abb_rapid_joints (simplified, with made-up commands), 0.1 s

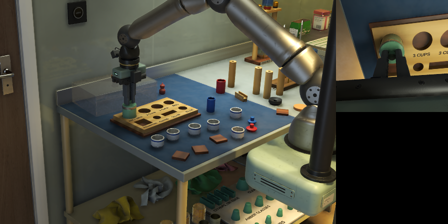R joints -13 50 5 74 -5 57 19, 651 176 85, 0 0 -100, 0 -100 0, 13. Torso joints 473. Camera -627 1219 738, 66 -64 -39, -68 -73 3
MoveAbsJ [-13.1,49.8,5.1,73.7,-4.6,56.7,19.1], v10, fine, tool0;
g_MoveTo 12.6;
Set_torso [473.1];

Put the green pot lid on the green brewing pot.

MoveAbsJ [-13.1,49.9,5.1,73.7,-4.6,56.6,19.1], v10, fine, tool0;
g_MoveTo 22.6;
